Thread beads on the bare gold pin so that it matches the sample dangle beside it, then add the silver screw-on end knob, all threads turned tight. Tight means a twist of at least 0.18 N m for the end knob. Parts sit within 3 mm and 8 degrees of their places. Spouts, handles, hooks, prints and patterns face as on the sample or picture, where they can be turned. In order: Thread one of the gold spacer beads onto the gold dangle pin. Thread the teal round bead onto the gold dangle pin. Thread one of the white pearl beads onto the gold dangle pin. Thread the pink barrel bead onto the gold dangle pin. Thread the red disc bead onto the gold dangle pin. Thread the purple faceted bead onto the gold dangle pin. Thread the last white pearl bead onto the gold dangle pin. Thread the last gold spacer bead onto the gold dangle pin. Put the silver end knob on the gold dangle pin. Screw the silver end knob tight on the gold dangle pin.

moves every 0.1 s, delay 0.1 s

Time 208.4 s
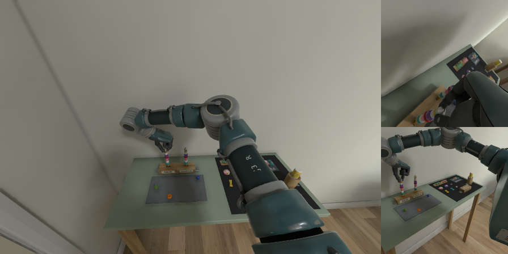C531 R470603368500600500592499539002t516534624i516557625m507545562r490543556l478542551e522538327

R499499498500502501500
hold
hold
Rt505531486i506470484
Rt502511497i502489496
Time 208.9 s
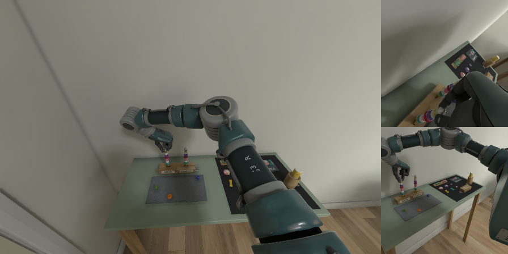C531 R470603368500600500593500536002t515534624i516557625m507545562r490543556l478542551e521539327

Rt500499500i500501500
Rt500499500i500501500
Rt500499500i499502500
Rt500499499
Rt500496499i499505499m500500502r500499501l500499501
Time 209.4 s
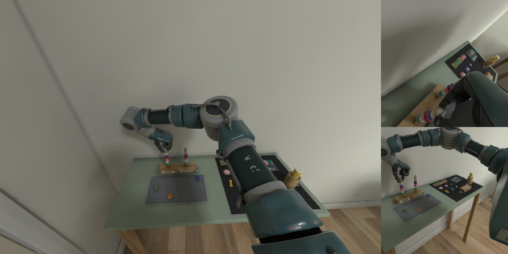C531 R470603368500600500593500536006t515531624i516560626m507545562r490543556l478542551e522539327

Rt500493499i499509499r500497503
R500500499t500495501i499508500m500499507r500498506l501498505
Rt501498501i500504501m500499504l501499504
R500500499500499499500m500499507r500500503
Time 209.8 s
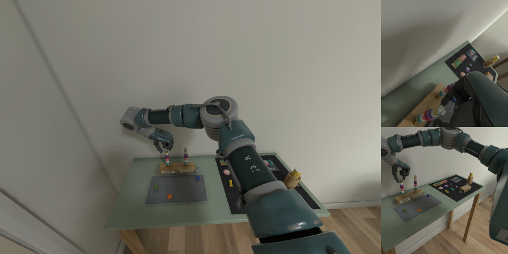C531 R470603368499600500593500536016t514525624i515568625m507544567r490540560l478540554e522539327

R500499499500495499500i500499500m500500505r500500502l500499505
R500499498500488500500t500501500m500500505r500500502
R500499498500477500500r500500502e516490500
R500499499500466500500m500500502r500500502
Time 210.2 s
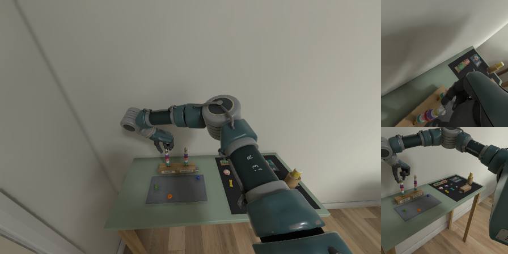C531 R471603368500600500588500547014t515526625i515568626m507544573r490540563l478539559e523538328

R500499499500459500500r500500502
R500499499500455500500r500500502e538491500
R500499499500454500500
R500499499500454500500
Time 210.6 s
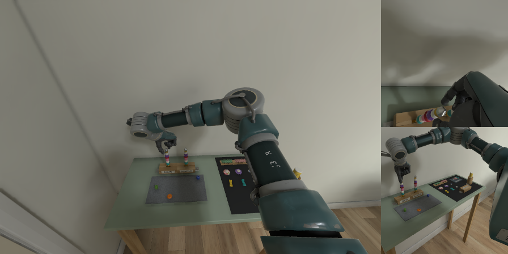C531 R470603368500600500546500589014t515526625i515568625m507543574r490540566l478539560e536534328

R500500499500454500500e544502497
R501499499500453500500
R501499499499453500500
R500500500499454501500e536512495
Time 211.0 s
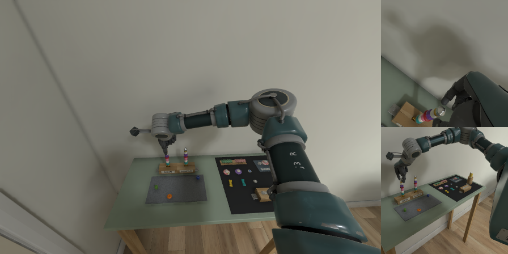C531 R471603368501600500480500598014t515526625i515568625m507543574r490540566l478539560e553534327

R500500500500457501500
R500500500500459501500
R500500500499460500500
R500500500500461500500
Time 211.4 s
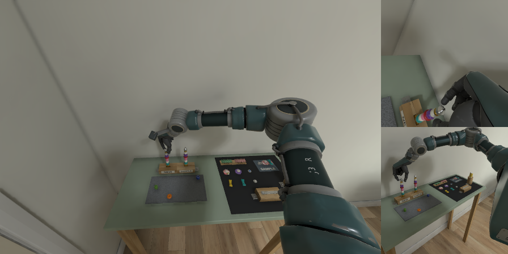C531 R470603369500600500426500568014t515526625i515568625m507543574r490540566l478539560e565539325

R499499500500468501500
R500499499500478501500
R500499498500487500500e498506502
hold
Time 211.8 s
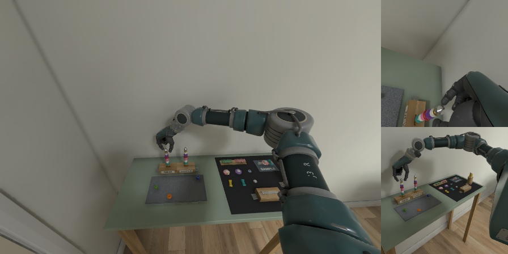C531 R471603369500600500406500533014t515526625i515568625m507543574r490540566l478539560e567546326

hold
hold
R499500498500503500500
R498501498500505500500
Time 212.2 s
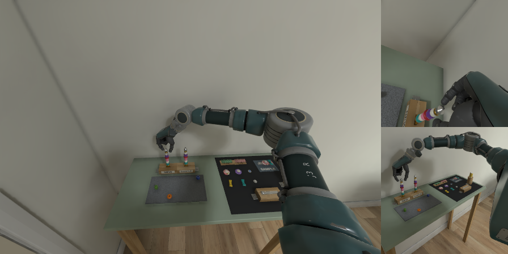C531 R471603369500600500405500531014t515526625i515568625m507543574r490540566l478539560e567546326

hold
hold
hold
R500499498
R500498497501501499500
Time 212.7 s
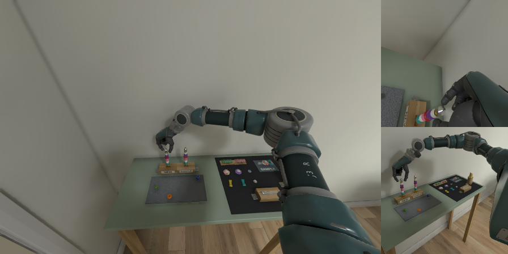C531 R470603369500600500406500535014t515526625i515568625m507543574r490540566l478539560e567545326

hold
R500499498
hold
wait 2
Rt500503500i500497500
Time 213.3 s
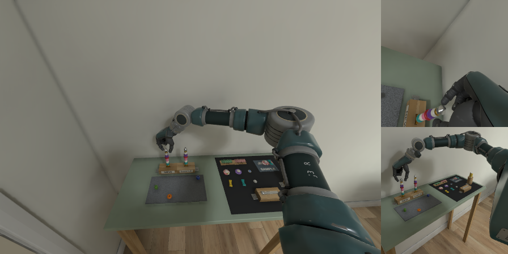C531 R471603368501600501407500536014t515526625i515568625m507543574r490540566l478539560e567545326

Rt500505500i501495500
Rt500505500i501495500
Rt500505500i501494500
Rt500505500i500495500
Rt500505500i500495500
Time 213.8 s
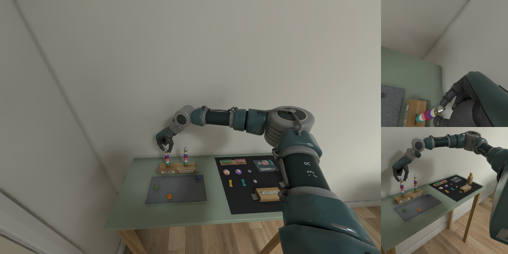C531 R471603368501600501407500536006t515531625i516562626m507543574r490540566l478539560e567545326

Rt500501499i500498499
Rt502516494i503483493m500500498r500500499l501501499
Rt504531485i506469484m500500497r500500497l501500497
Rt505541478i508462477
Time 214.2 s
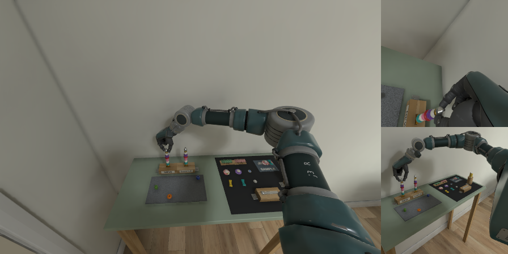C531 R471603368501600500407500536002t515534624i516559625m507544573r490540565l479539559e567545325

Rt505539479m500500497r500500497l501500497
Rm500500497r500500497l501501497
Rm500500497
Rm500500497r500500497l500500498
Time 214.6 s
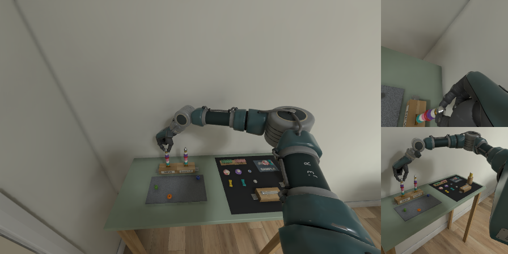C531 R471603368500600501407500536001t514536624i516558625m507544570r490540561l479539555e567545325

Rm500500497r500500497l500500498
hold
Rm500500497r500501498l500501498
hold
R499499499499503500500
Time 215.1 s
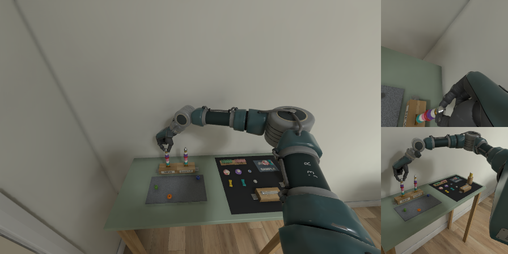C531 R471603368500600501407500536001t514536624i516558625m507544565r491540558l479540552e567545325

R499499499499507500500t507538479m500501498r499501499l500501499
R499499498500511500500
R500499498500515500500
R500499498500517500500r500501499l500501499
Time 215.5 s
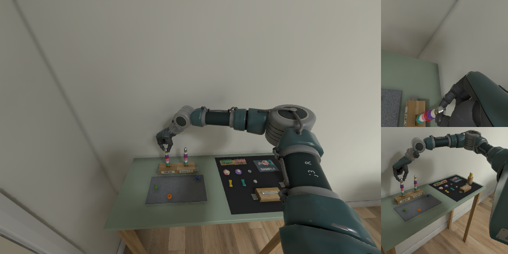C531 R470603368500600500411500546001t514536624i516558625m507545563r490541557l478541551e567544325

R499499499501517500500e495488499
R499499499501517499500
R499499498500517499500
R499499499500514500500
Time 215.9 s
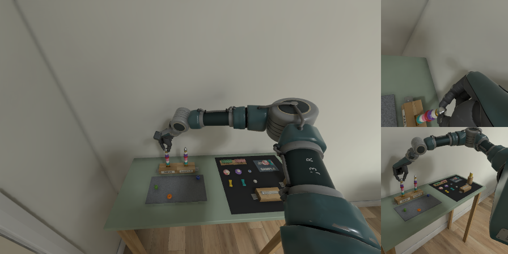C531 R470603368500600500425500567001t511536623i517558625m507545563r490542556l478542551e566539325

R499499499500510500500t513538479r500501500
R500498499
hold
hold
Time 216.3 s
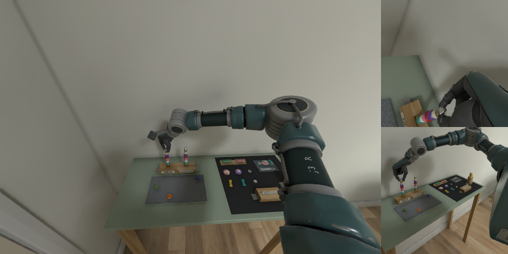C531 R470603368500600500434500575001t511536623i517558625m507545563r490543556l478542551e565538325

hold
hold
Rt514538478i508464478
R500499498
hold
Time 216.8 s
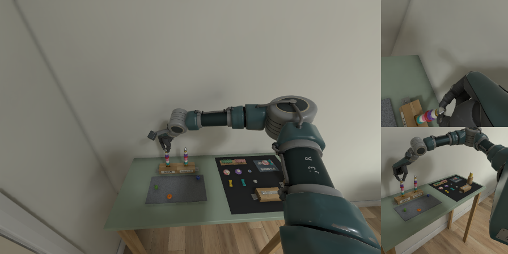C531 R470603368500600500434500575001t512536623i517558625m507545563r490543556l478542551e565538325

hold
hold
R499498498500503499500
R499498498500506499500
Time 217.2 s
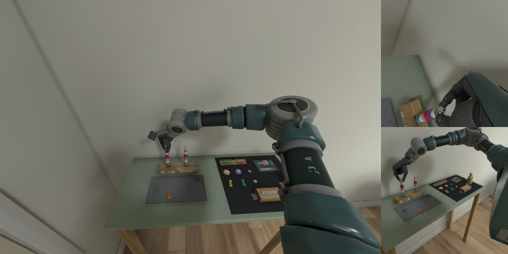C531 R470603368500600500434500575001t514535623i516558625m507545563r490543556l478542551e565538325

R499498498500507500500
R500498498500506500500
hold
hold
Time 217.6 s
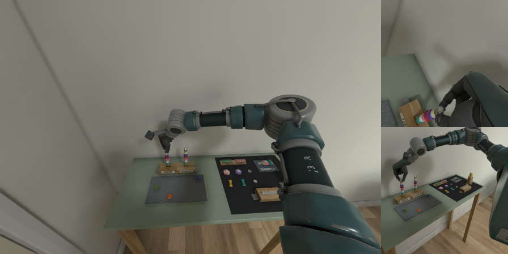C531 R470603368500600500440500580001t515535624i516558625m507545563r490543556l478542551e564537325

R499498498501503499500
R499498498501506500500
R499499498500507500500e495495500
R499499499500506500500
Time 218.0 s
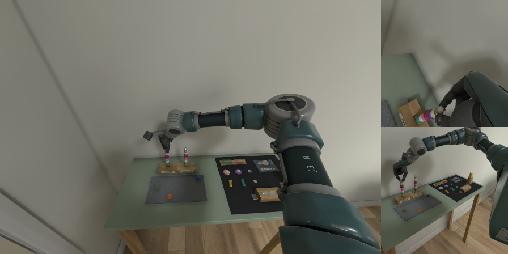C531 R470603368500600500444500583001t515535624i516558625m507545563r490543556l478542551e563536325

hold
hold
hold
R500499498500503499500
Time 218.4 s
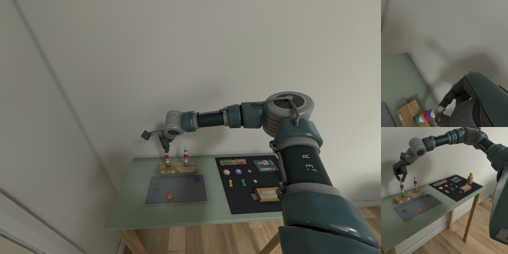C531 R470603368500600500448500585001t515535624i516558625m507545563r490543556l478542551e562535325

R500499498500506499500
R500498498500506500500
R499498499500506500500
hold
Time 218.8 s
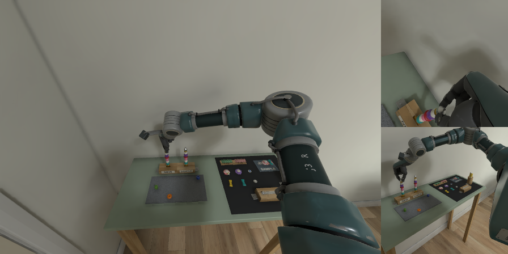C531 R471603368500600500454500589001t515535624i516558625m507545563r490543556l478542551e561535325

R499499498
hold
hold
R500499499499503500500
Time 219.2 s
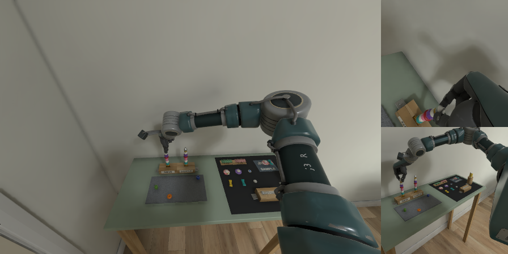C531 R470603368500600500455500590001t518536623i516558625m507545563r490543556l478542551e560534325

R500499498499505500500
R499499498500506500500
R499499498500506500500t506538479i508464479
R500499498500504500500
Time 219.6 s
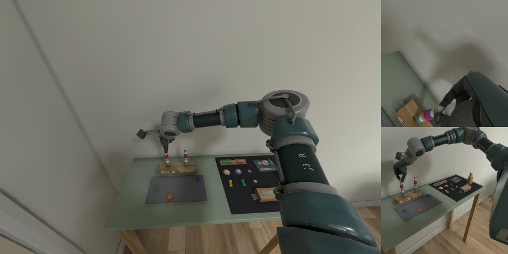C531 R470603368500600500461500592001t518536623i516558625m507545563r490543556l478542551e559534325

R500499499
hold
hold
R499499498500503500500
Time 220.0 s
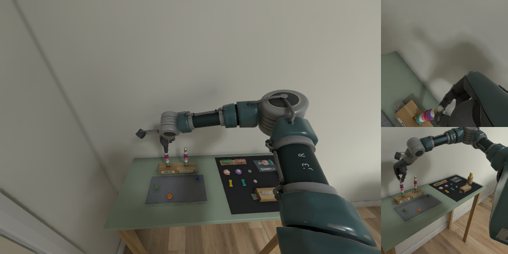C531 R470603368500600500463500593001t517536623i516559625m507545563r490543556l478542551e559534325

R499499498500506500500
R499499498500506500500
R499499498500506499500
hold
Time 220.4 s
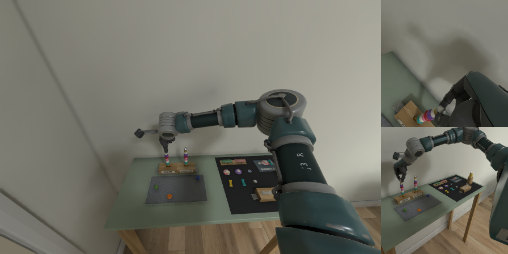C531 R470603368500600500469500595001t516536623i516559625m507545563r490543556l478542551e558534326

R500499499500502500500
hold
hold
R500499498500503500500
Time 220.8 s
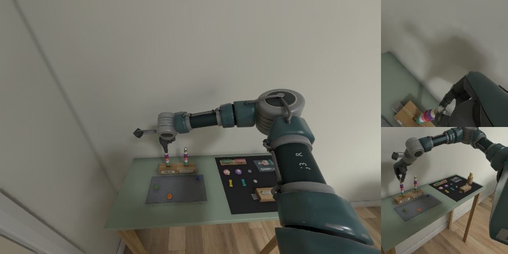C531 R470603368500600500472500596001t515536623i516559625m507545563r490543556l478542551e557534326

R499499498500505500500
R499499498500506499500
R499499498500506499500
R499499499500504500500
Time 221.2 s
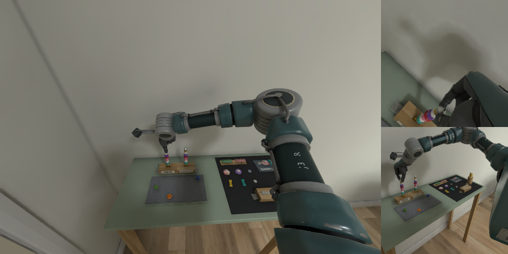C531 R470603368500600500478500598001t514536623i516559625m507545563r490543556l478542551e556534326

R500499499
hold
hold
R499499498500503499500e495496500
